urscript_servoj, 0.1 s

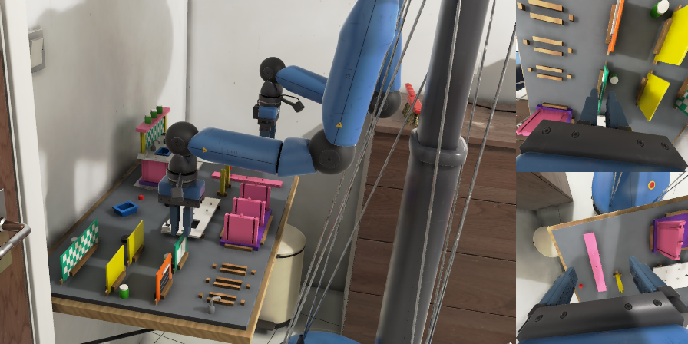R joints 10 -17 119 0 -102 -10, 327 -259 916, 0 0 -100, 0 100 0, 94. L joints 0 0 93 0 -93 -89, 436 216 862, 0 0 -100, 100 2 0, 18. Torso joints 801. Base. Camera 76 1354 1536, 15 -90 -40, -98 -20 7
servoj([0.1741, -0.2886, 2.0767, -0.0001, -1.7883, -0.1741]) # right
rq_move(0) # right
servoj([0.0039, 0.0001, 1.6316, 0.0037, -1.6317, -1.5590]) # left
rq_move(206) # left
set_torso([0.801])
set_base([0.000, 0.000, 0.0000])

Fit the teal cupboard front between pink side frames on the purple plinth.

servoj([0.0039, 0.0010, 1.6174, 0.0038, -1.6184, -1.5589]) # left
